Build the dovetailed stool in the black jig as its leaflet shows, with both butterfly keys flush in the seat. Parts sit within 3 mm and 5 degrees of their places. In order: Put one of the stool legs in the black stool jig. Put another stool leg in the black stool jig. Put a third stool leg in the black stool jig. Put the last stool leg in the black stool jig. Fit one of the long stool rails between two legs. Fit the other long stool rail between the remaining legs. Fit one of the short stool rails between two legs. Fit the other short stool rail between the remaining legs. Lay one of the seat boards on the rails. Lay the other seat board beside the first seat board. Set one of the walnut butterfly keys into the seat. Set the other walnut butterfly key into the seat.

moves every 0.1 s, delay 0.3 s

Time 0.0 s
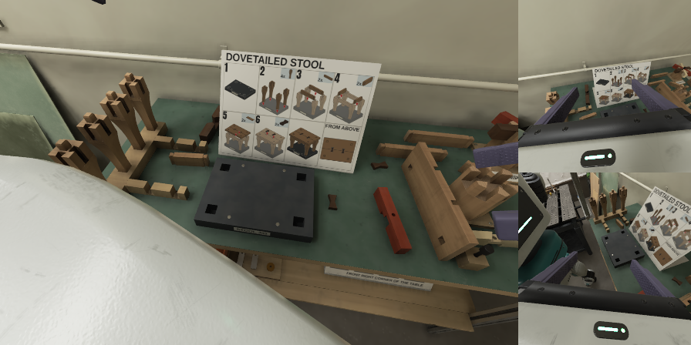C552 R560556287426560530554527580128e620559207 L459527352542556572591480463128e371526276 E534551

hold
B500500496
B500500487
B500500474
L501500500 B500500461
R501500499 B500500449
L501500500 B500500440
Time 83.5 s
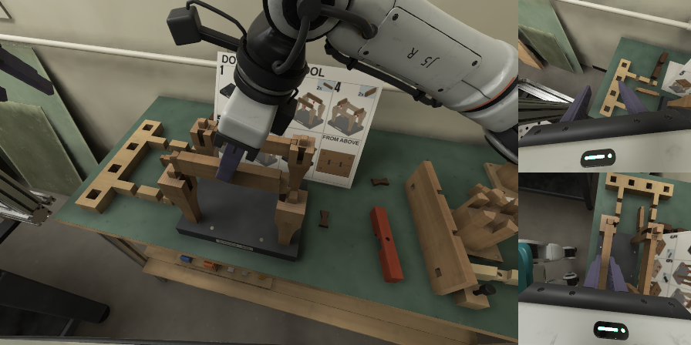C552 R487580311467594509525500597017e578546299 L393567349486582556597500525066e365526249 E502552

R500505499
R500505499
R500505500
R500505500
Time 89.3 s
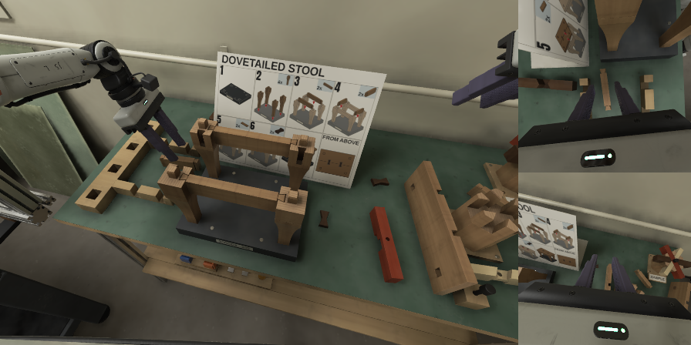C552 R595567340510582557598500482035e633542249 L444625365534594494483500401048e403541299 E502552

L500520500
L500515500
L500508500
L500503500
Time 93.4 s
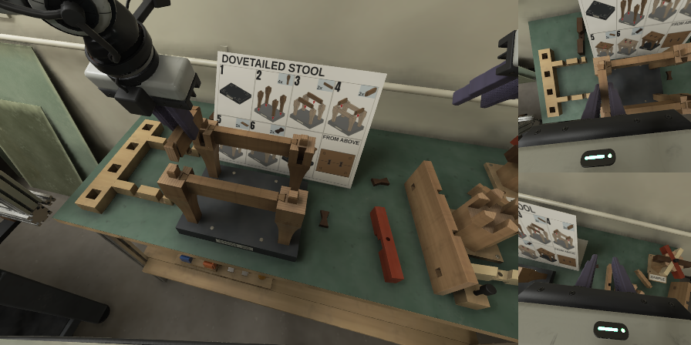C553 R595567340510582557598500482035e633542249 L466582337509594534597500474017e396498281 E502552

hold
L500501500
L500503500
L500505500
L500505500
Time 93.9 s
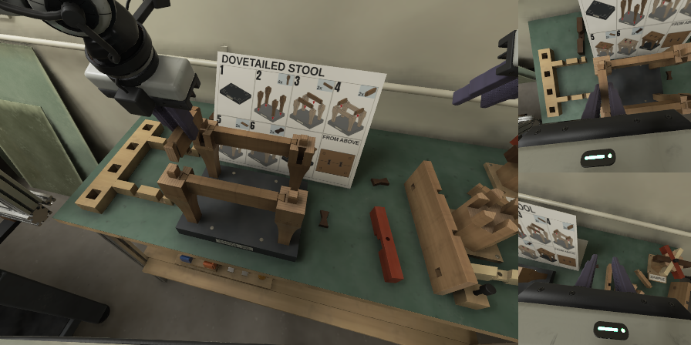C552 R595567340510582557598500482035e633542249 L466582337509594534597500474017e396498281 E502552

L500505500
L500505500
L501505500
L501505500
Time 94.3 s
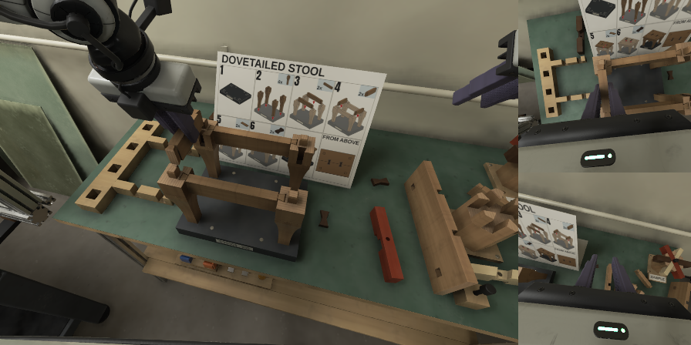C552 R595567340510582557598500482035e633542249 L466584337509594533597500474017e396499281 E502552

L500505500
L500506500
L500506500
L500505499
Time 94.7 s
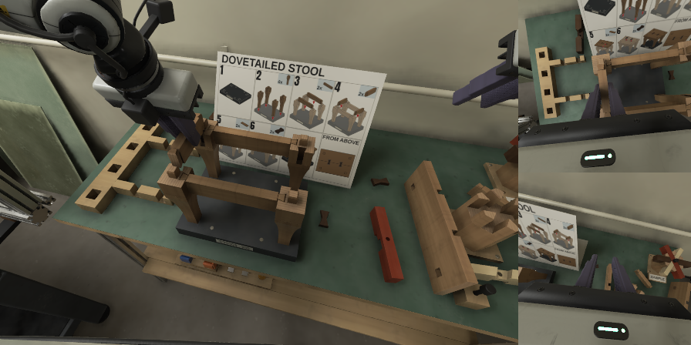C552 R595567340510582557598500482035e633542249 L466587337509594534597500474017e396500282 E502552

L500505499
L500506500
L500506500
L500505500
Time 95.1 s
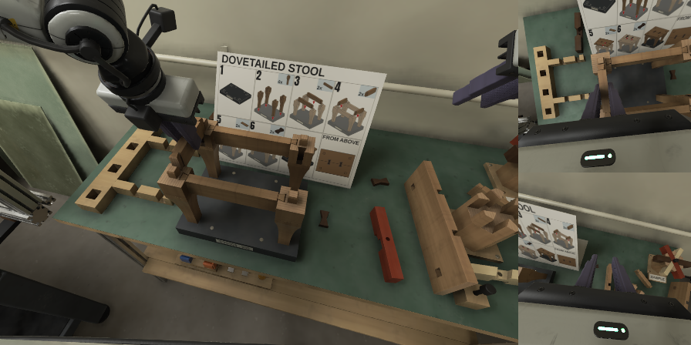C552 R595567340510582557598500482035e633542249 L466589337509594534597500474017e397501283 E502552

L500505500e497507503
L500505500e496510504
L500506500e497508503
L500505500
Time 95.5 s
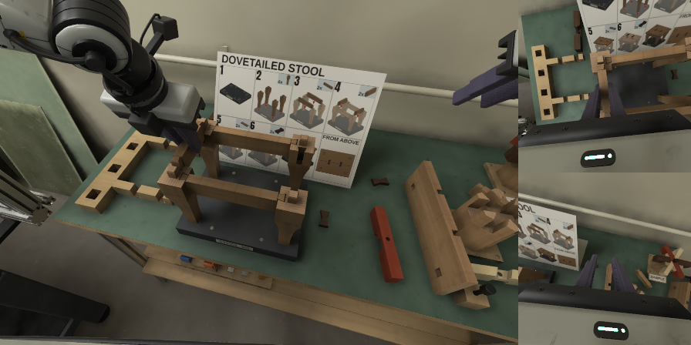C552 R595567340510582557598500482035e633542249 L466591337509594534597500474017e397502284 E502552

L500505500
L500505500
L500506500
L500506500
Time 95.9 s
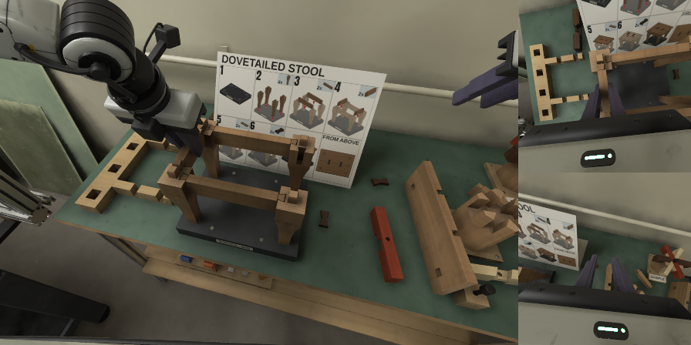C553 R595567340510582557598500482035e633542249 L466594337509594534597500474017e396505285 E502552

L500505500
L500505500
L500504500500500500518
hold
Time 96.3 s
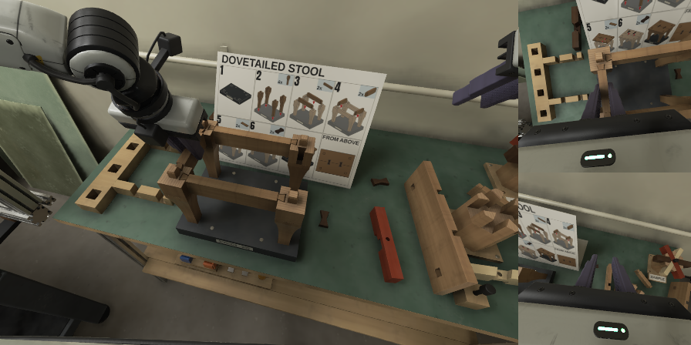C552 R595567340510582557598500482035e633542249 L466597337509594533597500474017e396506286 E502552

hold
hold
hold
hold
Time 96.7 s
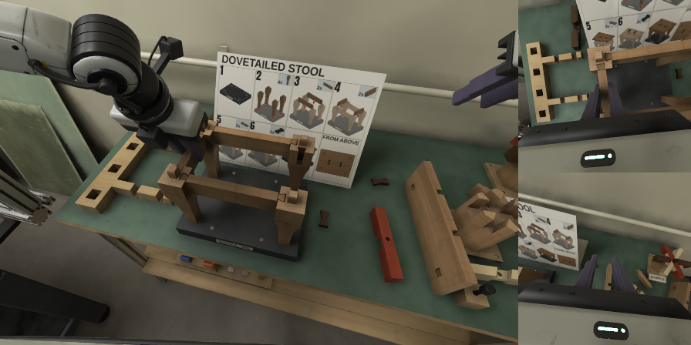C552 R595567340510582557598500482035e633542249 L466598337509594533597500474017e396507287 E502552

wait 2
R509502498500499500497 L500489500
R519506497499498500500 L499476500
R529518495499493500500 L493461501501498500500
R535531493498488500500 L483455503502496500500
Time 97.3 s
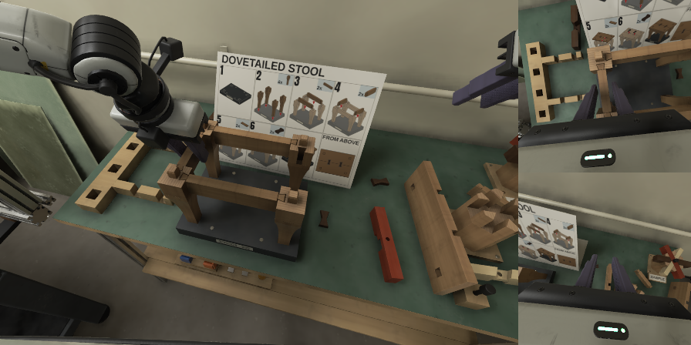C552 R595567340510582557598500483035e633542249 L466598336509594533597500474035e396507287 E502552

R540538492498485500500 L466461506504492499500e477493472
R541539492498483500500 L451472509505489499500e470501468
R541539491497483500500 L443481510506487499500
R541540491497483500500 L441486510506487500500e468523471
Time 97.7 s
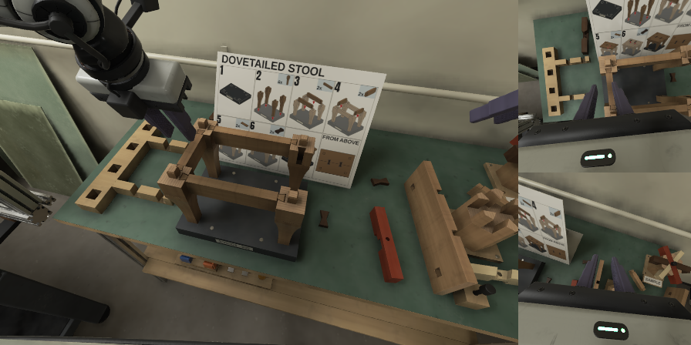C553 R606575338504583556600500492032e636541236 L463583337508593535597500477035e392503280 E502552

R541540491497483499500 L440488510506487501500
R542540491498483498500 L439488511506487501500
R542540491498483498500 L439487511507487501500
R541541491497483498500 L439488510507486502500
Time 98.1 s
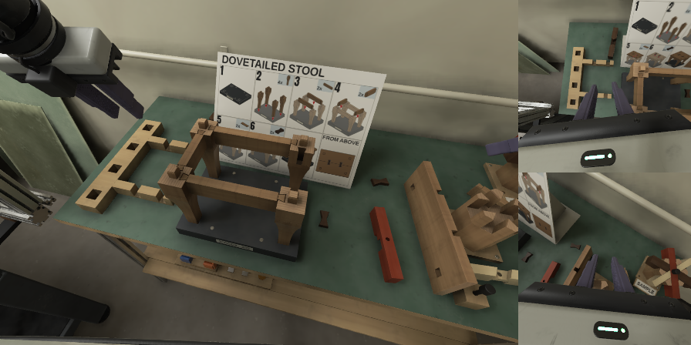C552 R627594334488585551598501521032e637538225 L436573342502589545600499497035e378508267 E502552

R539540492498484498500 L440489509506487502500
R537539492498487498500 L444491509505489502500
R528533494499492498500 L457498507503493501500
R517525497500496499500 L471505504501497501500
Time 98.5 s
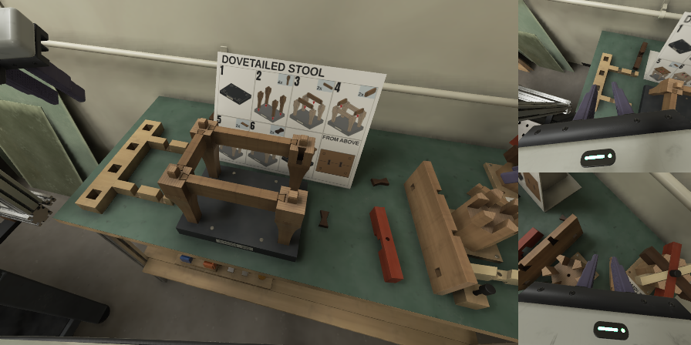C552 R644612330478587543589501545032e637541229 L410567347492584553599499517035e368518255 E502552

R508514498 L486505502
L496502501
L500500500
hold
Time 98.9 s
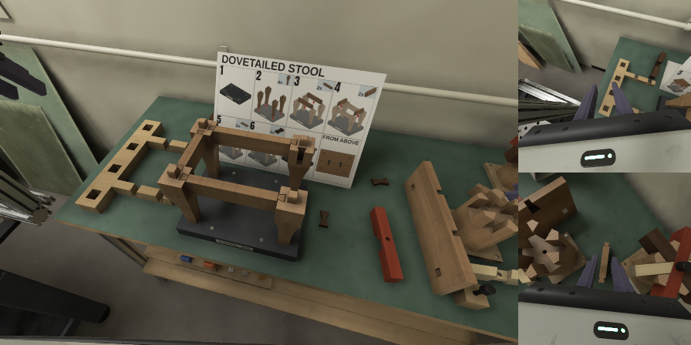C553 R655625327474588540584501554032e635548237 L393567349486582555597500525035e365525249 E502552

hold
hold
R500510501
R500520501
R500525500
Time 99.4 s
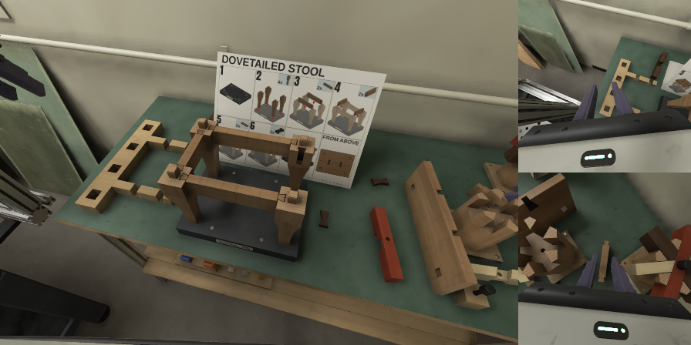C552 R655625327474588540584500554032e635548237 L393567350486582555597500525035e365526249 E502552

R501523499
R500520500
R500515500
R500508500
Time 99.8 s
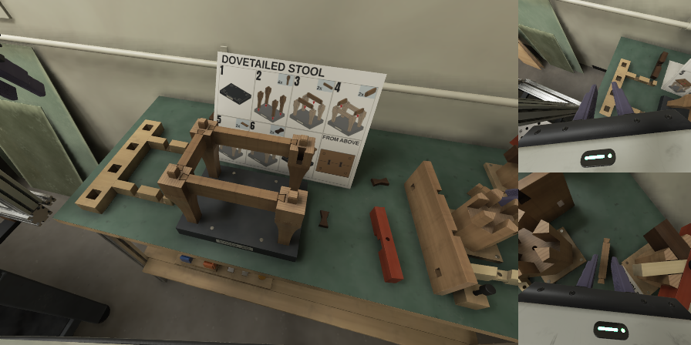C553 R655632327474588540584500554032e634551239 L393567350486582555597500525035e365526249 E502552

hold
R500500500
R500500500499500500468
hold
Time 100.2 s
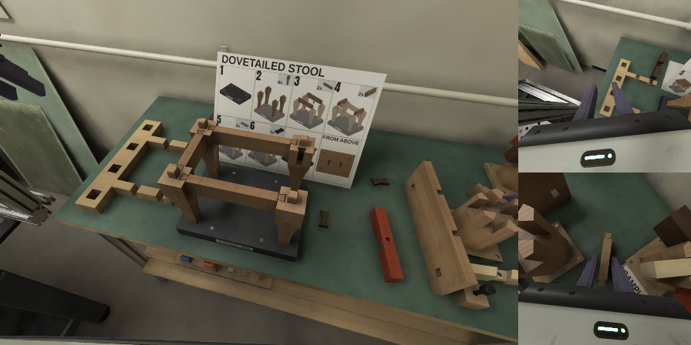C553 R655639327474588540584500554032e633554241 L393567350486582555597500525035e365526249 E502552

hold
hold
hold
hold
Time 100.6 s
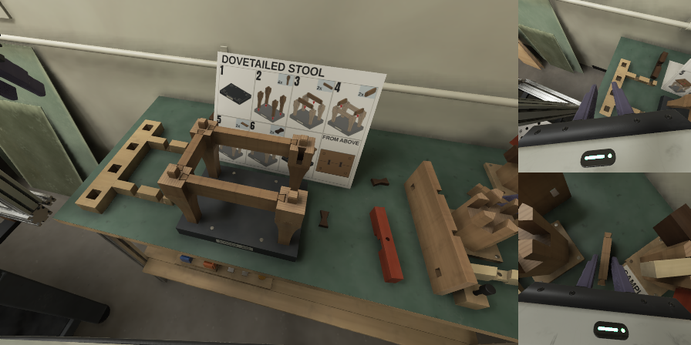C552 R655639327474588539584500554032e633554241 L393567350486582555597500525035e365526249 E502552

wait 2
R500491500
R500482500
R500475500
R498471500
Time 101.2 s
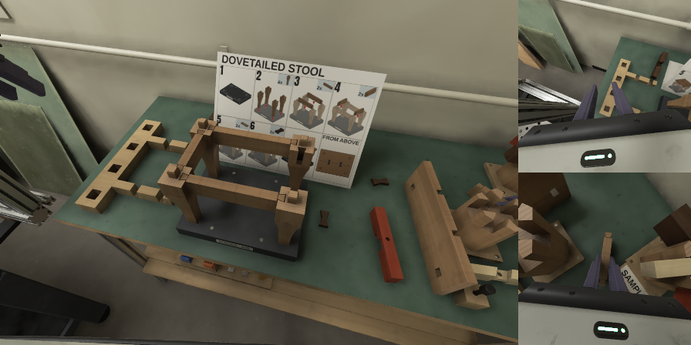C552 R655638327474588539584501554017e633554241 L393567350486582555597500525035e365526249 E502552

R494460500500502500500
R487450499500504500500
R477446498500506501500
R467449498500508501500
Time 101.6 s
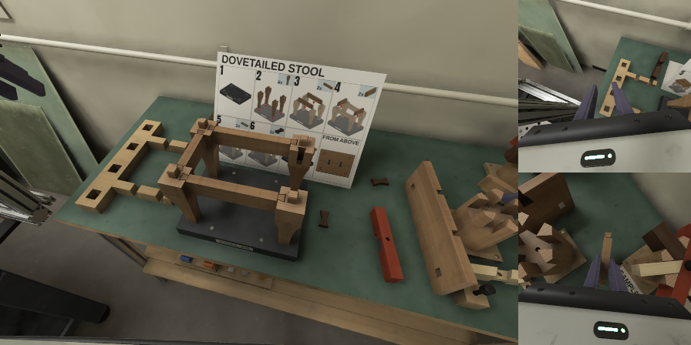C553 R654627327475589539584500554017e635550238 L393567350486582555597500525035e365526249 E502552

R457456498500509501500
R450462497500510501500
R445469497500510501500
R442475497500510501500
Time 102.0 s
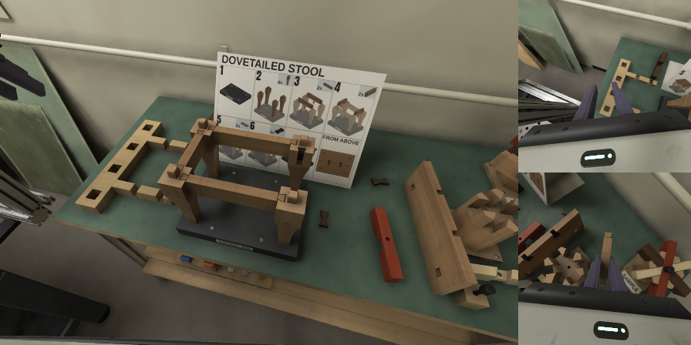C552 R643604327480589542590500544017e637540228 L393567350486582555597500525035e365526249 E502552

R440481497499510501500
R440484497499510501500
R439486497500511501500
R438487496500511501500
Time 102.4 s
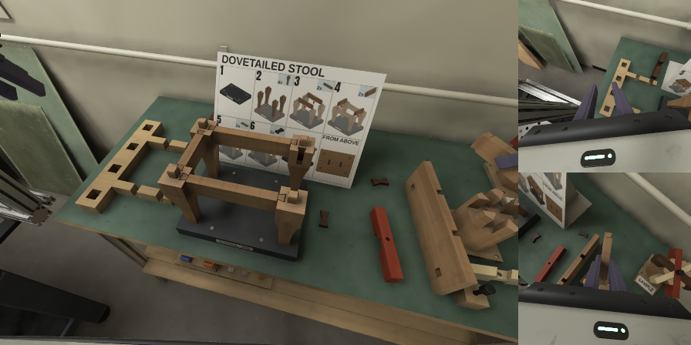C552 R619592326487588545596499530017e637535221 L393567350486582555597500525035e365526249 E502552

R438487496500510501500e497514540
R439487497500510501500e491513552
R439487497500511501500e485513561
R439488496500511501500e474511570
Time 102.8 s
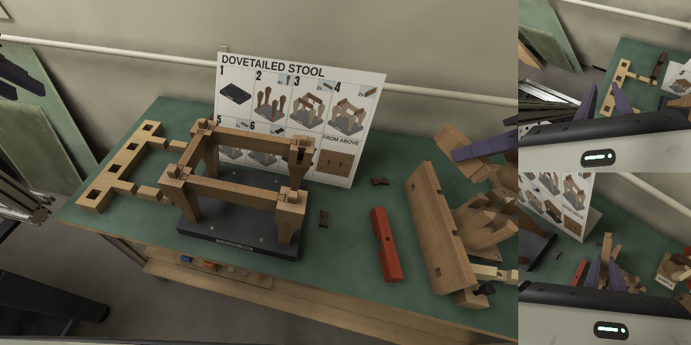C552 R592586324494589546599500514017e637540229 L393567350486582555597500525035e365526249 E502552

R439488496500511501500e463506574
R439488496500511501500e456494571
R438487496500510501500e450474564
R438487495499510500500e447456554
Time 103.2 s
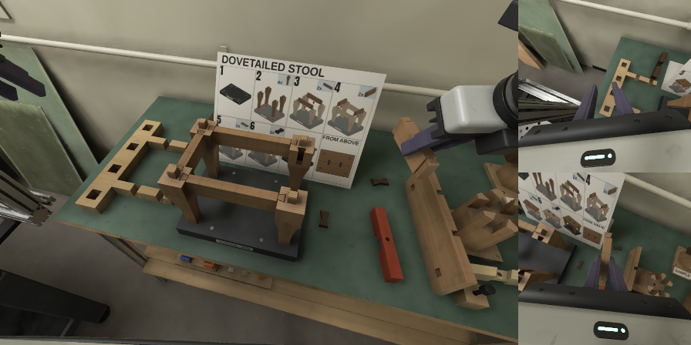C552 R566580323501588547600500498017e630545255 L393567350486582555597500525035e365526249 E502552

R438488495499509501500e443448542
R440492495500508501500e442448530
R449505496500505501500e452459518
R462517497500503501500e464474510
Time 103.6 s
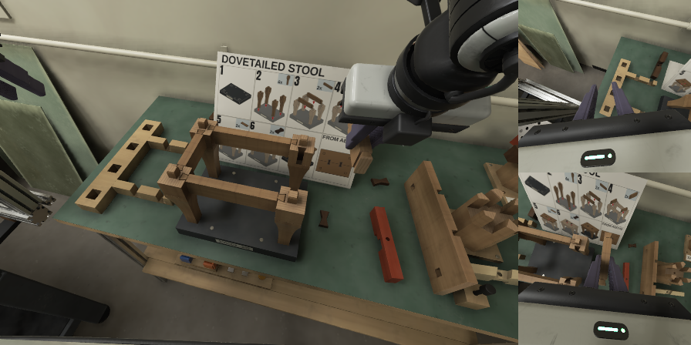C553 R539574321509589546598500482017e610535283 L393567350486582555597500525035e365526249 E502552

R479520498e481493506
R492517499
R498511499
hold
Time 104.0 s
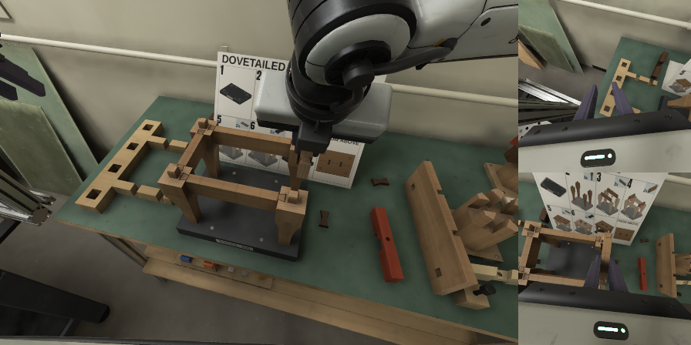C552 R520578320512588545597499475017e588517293 L393567350486582555597500525035e365526249 E502552

hold
hold
hold
hold
hold
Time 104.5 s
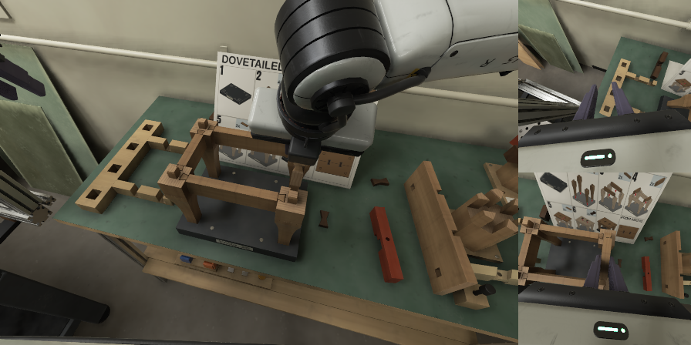C552 R519581320511589545597501475017e586519294 L393567350486582555597500525035e365526249 E502552

R500501500
R500503500
R500504500
R500504500
R500504500
R500504500500500499500
R500505500
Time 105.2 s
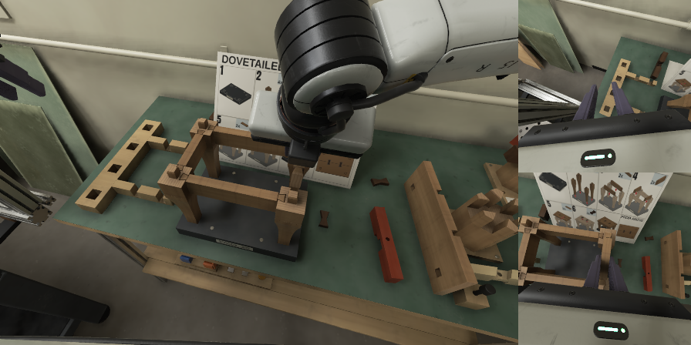C552 R519583320511589545597500475017e586519295 L393567350486582555597500525035e365526249 E502552

R500505500
R500505500
R500504500
R500504500
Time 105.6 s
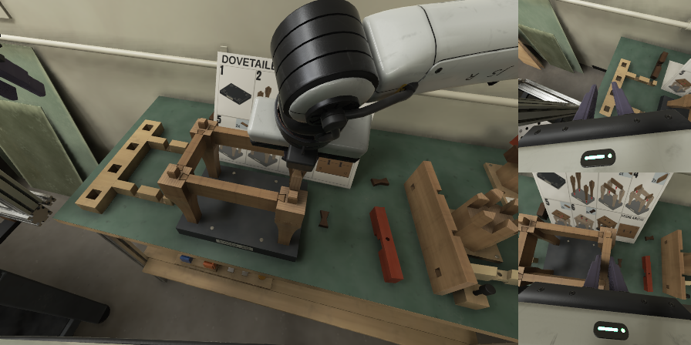C552 R519585320512588545597500475017e586520295 L393567350486582555597500525035e365526249 E502552

R500505500
R500505500
R500505500
R500506500
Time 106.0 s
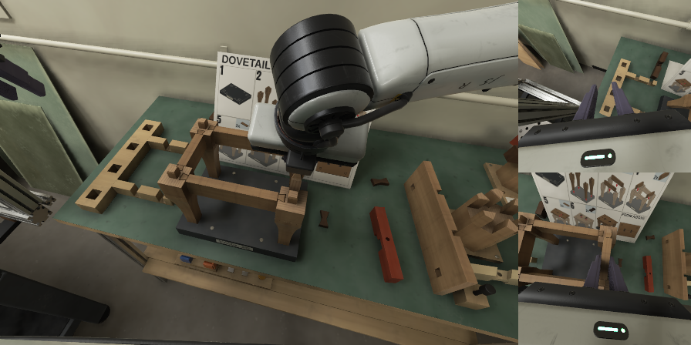C552 R519587320512589545597500475017e585521295 L393567350486582555597500525035e365526249 E502552

R500506500
R500505500
R500505500
R500505500
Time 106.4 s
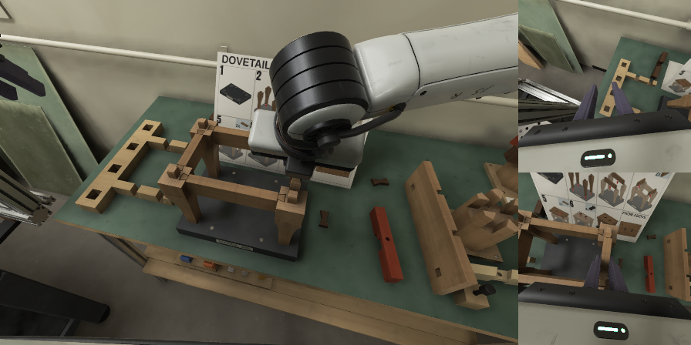C552 R519589320512589545597500475017e585523296 L393567350486582555597500525035e365526249 E502552

R500505500
R500505500
R500506499
R500506499
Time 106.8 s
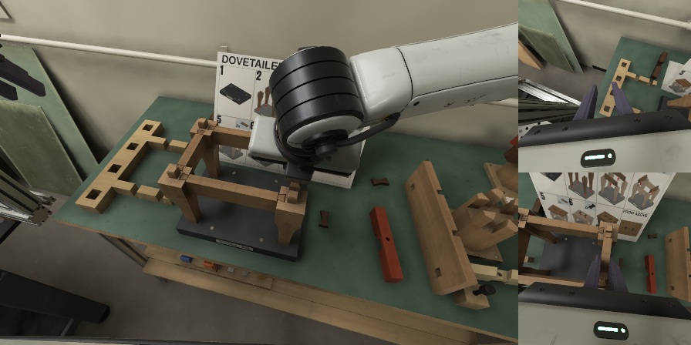C552 R519592320512589545597500475017e585524296 L393567350486582555597500525035e365526249 E502552

R500506500
R500505500
R500505500
R500505500
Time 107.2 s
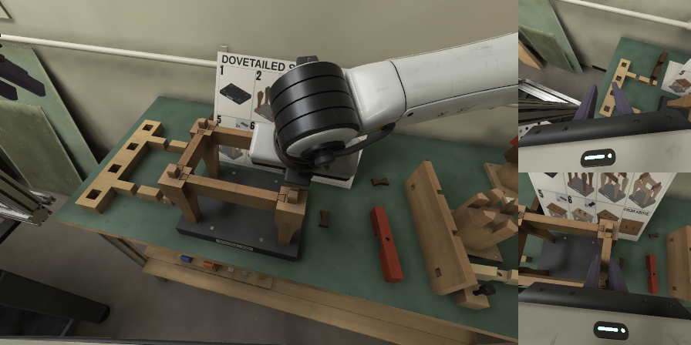C552 R519594320512588545597500475017e585525296 L393567350486582555597500525035e365526249 E502552

R500505500
R500504500500500500518
hold
R500501500
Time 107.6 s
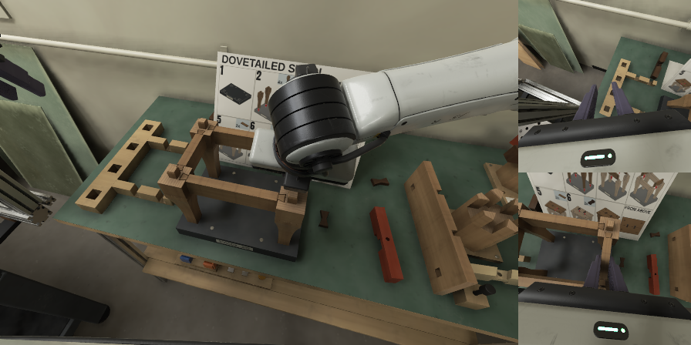C552 R519597320512588545597500475017e585527297 L393567350486582555597500525035e365526249 E502552

hold
hold
hold
hold
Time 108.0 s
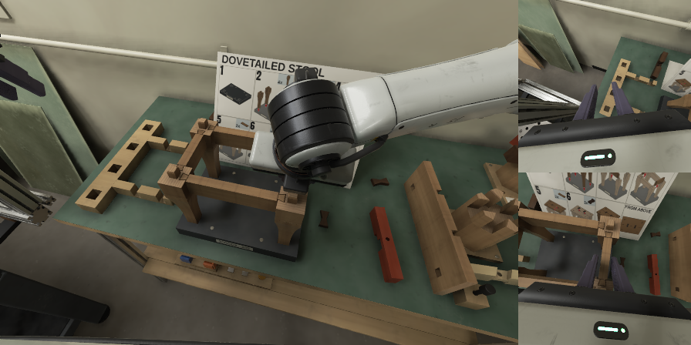C552 R519597320512588545597500475035e585527297 L393567350486582555597500525035e365526249 E502552

hold
R500489500
R502476499
R510465498499500500500e512479491
R521464495498499500513
R537481492497499501500
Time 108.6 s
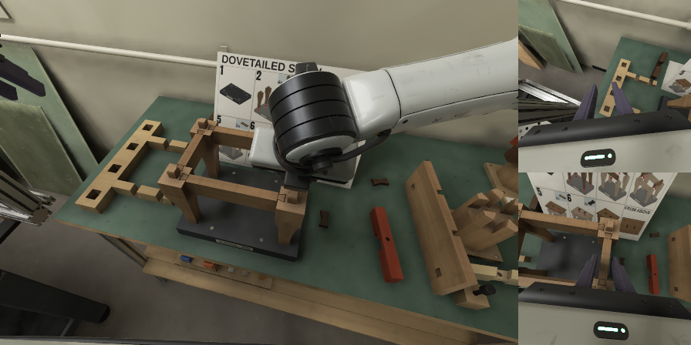C553 R519594320512588545597500475035e585527297 L393567350486582555597500525035e365526249 E502552

R550503489495499501500
R556515487494498501500
R556519487494498501500
R555520487494499501500e551518451
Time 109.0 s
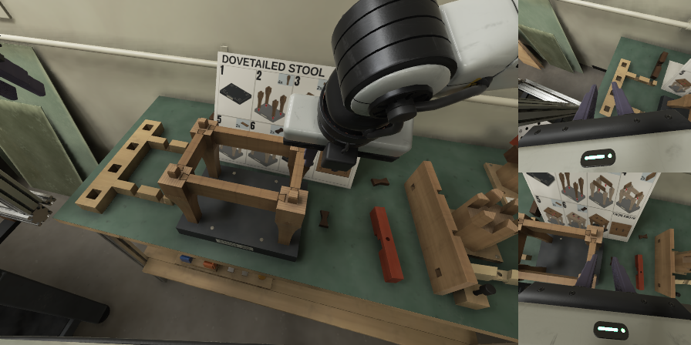C552 R531584317510590542597500476036e596520290 L393567350486582555597500525035e365526249 E502552

R555520487494499501500e545516445
R555519487494498501500e538516441
R555519486494498500500e531515440
R556520486494499500500
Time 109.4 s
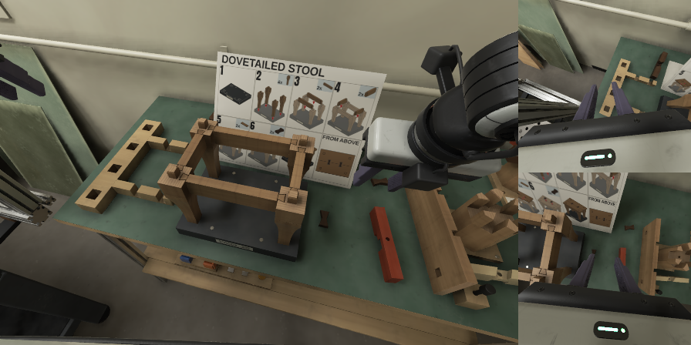C552 R555592311507594534598500479048e620528271 L393567350486582555597500525035e365526249 E502552

R556520487494499501500
R554520488494499501500
R550520489495499500500
R537519491
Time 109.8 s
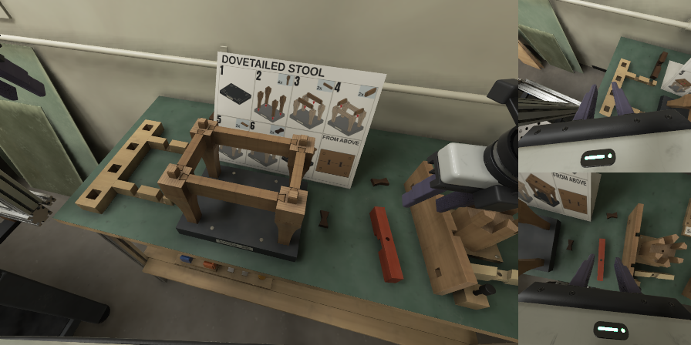C552 R579600305505596526598500481048e634535244 L393567350486582555597500525035e365526249 E502552

R523517495499499499500
R510511498
hold
hold
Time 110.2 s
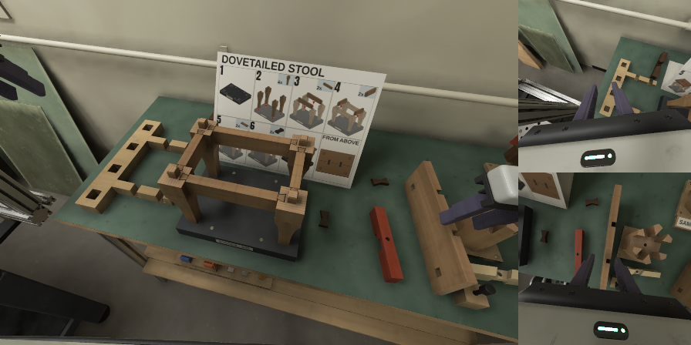C552 R598609301503598521599501483048e637539225 L393567350486582555597500525035e365526249 E502552

hold
hold
hold
R500512500
